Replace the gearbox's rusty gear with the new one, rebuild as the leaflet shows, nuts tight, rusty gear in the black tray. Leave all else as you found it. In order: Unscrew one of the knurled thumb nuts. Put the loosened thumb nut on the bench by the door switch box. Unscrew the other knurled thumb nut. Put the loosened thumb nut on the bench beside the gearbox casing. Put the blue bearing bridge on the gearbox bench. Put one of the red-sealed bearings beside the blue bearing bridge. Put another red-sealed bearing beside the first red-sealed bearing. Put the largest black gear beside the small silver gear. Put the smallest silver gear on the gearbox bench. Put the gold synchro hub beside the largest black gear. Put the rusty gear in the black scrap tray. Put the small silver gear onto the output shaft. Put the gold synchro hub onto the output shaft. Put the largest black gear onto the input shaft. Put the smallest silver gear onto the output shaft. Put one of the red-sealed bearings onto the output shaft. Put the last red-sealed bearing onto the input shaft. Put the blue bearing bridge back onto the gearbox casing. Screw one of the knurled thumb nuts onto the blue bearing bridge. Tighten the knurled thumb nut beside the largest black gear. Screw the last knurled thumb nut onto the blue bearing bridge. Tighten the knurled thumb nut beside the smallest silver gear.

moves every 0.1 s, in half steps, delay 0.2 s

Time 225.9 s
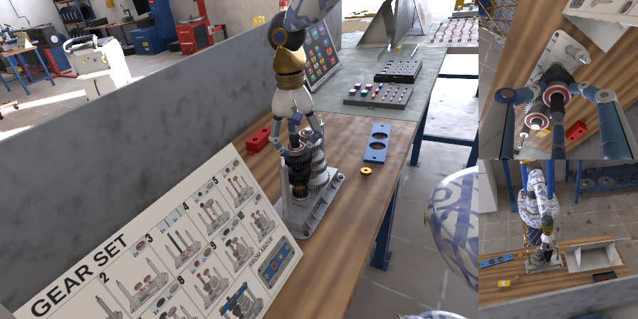C533 R519589393500600500415500553043t500470646i523514646m474516646e578480360

R500466500t500498500i502501500m498501500
R500436500t500494500i506503500m495502500
R505414504t500489500i512506500m490505500
R523416518t500485500i516508500m487507500
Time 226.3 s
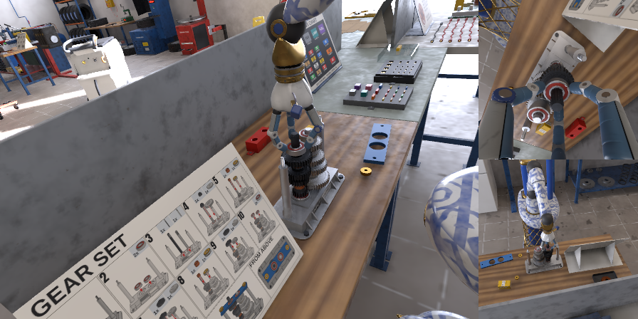C533 R519582393499600500415499553049t500467646i526516647m471517646e581478358

R543436538t500483500i517509500m485509500
R567466561t500483500i517509500m484509500
R586494578m489506500
R593516583499498497500
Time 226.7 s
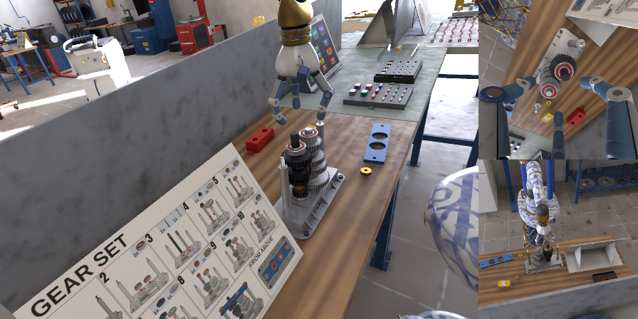C533 R527568400499600500415499553089t500447646i545526647m455527647e589474356

R593530583
R593540583501496498500i501501500
R591546582
R590552580501496498500
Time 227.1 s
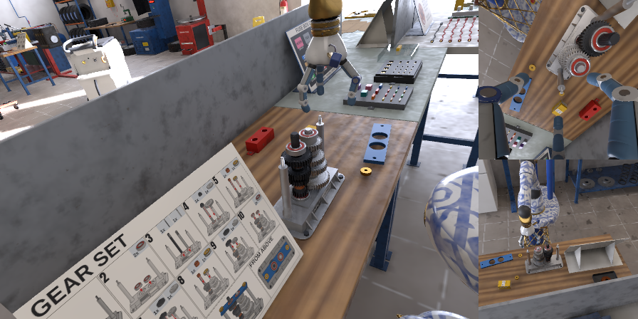C533 R547574418500600499414500551102t500441646i551529647m449530647e593475362

R586556578501496498500
R585560576502496501500
R584566573502496501500
R580570571503496499500
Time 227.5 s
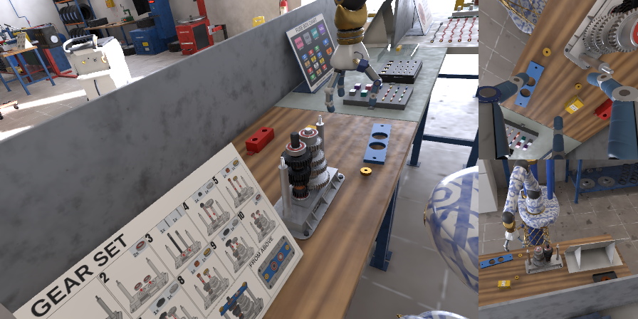C533 R565586435500600499412500548102t500441646i551529647m449530647e595479374

R577576570
R573582568503498499500
R569586562
R557590550502498501500
